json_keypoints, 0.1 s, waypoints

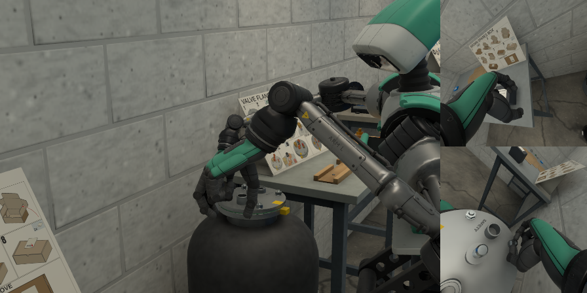R 541 -159 32, -1 0 -100, 18 98 0, 4, tips 18 35 106, 18 63 107, 6 45 63, -10 43 56, -22 42 51. L 340 399 231, 0 -1 -100, -99 -17 1, 44, tips 15 -17 125, 24 -76 125, 6 -77 125, -10 -40 66, -22 -39 60. Base. Camera 78 1192 567, 32 -91 -26, -95 -32 -3
{"right": {"points": [543.2, -159.2, 151.7, 539.3, -170.9, 31.7, 543.6, -147.8, 31.6], "thumb": [18.3, 35.5, 105.9], "index": [17.7, 63.4, 107.5], "middle": [6.5, 44.7, 62.9], "ring": [-9.9, 43.1, 55.9], "little": [-21.7, 41.7, 51.0]}, "left": {"points": [340.1, 400.4, 351.0, 307.9, 394.0, 231.3, 371.2, 404.9, 230.9], "thumb": [15.1, -17.2, 124.5], "index": [23.8, -76.1, 125.4], "middle": [6.4, -76.7, 125.4], "ring": [-9.6, -40.4, 66.4], "little": [-21.7, -39.5, 59.6]}, "base": [0.0, 0.0, 0.000]}

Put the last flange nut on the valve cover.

{"right": {"points": [542.3, -159.5, 151.3, 539.0, -170.0, 31.3, 542.7, -149.4, 31.3], "thumb": [18.7, 42.1, 102.9], "index": [19.0, 54.9, 103.3], "middle": [6.5, 43.7, 64.2], "ring": [-10.0, 43.3, 55.7], "little": [-21.3, 41.5, 51.3]}, "left": {"points": [339.4, 399.6, 350.7, 307.5, 393.3, 230.8, 370.8, 403.8, 230.6], "thumb": [15.1, -17.3, 124.5], "ring": [-9.6, -40.4, 66.5], "little": [-21.3, -39.5, 58.9]}, "base": [0.4, 0.3, 0.000]}
